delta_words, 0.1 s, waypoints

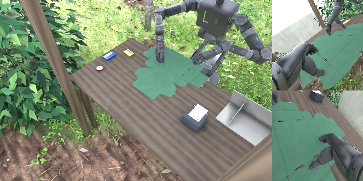R 213 1040 1214, 17 98 5, -10 7 -99, 96, tips 15 -12 123, 21 106 124, 4 107 125, -13 107 122, -28 103 103. L 478 1023 1132, -43 90 -2, 84 41 36, 77, tips 15 -1 124, 21 -92 125, 4 -94 125, -12 -95 122, -28 -95 107. Base. Camera 1898, -1 77 64, 100 1 0

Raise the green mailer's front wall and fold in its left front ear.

R right 39 down 4 near 43 tipnear 3 ccw 17 tipright 1t500501500i500500501m500500500r500499500l500500500 L right 10 up 1 away 58 tipnear 7 cw 11 tipleft 14 close 13t500493500i500506500m500508500r500507500l500505501 B500500500
